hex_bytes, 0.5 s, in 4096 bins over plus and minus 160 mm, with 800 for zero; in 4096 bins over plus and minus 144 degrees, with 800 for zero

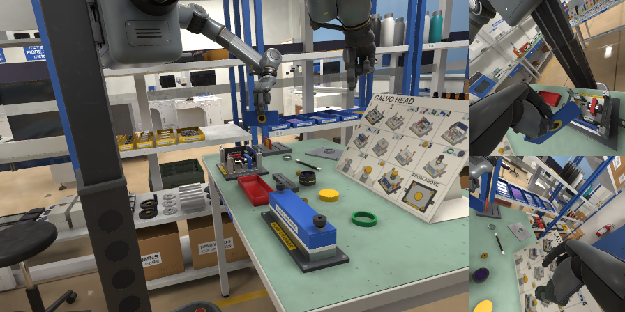R 321 56 808, -1 100 -1, 59 1 81, 23, tips 17 19 124, 26 73 125, 6 44 75, -13 40 67. L 93 153 1142, -2 100 -4, 39 4 92, 0, tips 16 -40 123, 24 -54 124, 6 -54 124, -13 -42 56. Base. Camera 377, -2 28 96, 100 8 0

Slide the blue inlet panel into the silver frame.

800800800800800800C3A800800800800800800800800800800800800B8C4AE90780A80E9CAFFF800800800800800800800800800800800800800800800
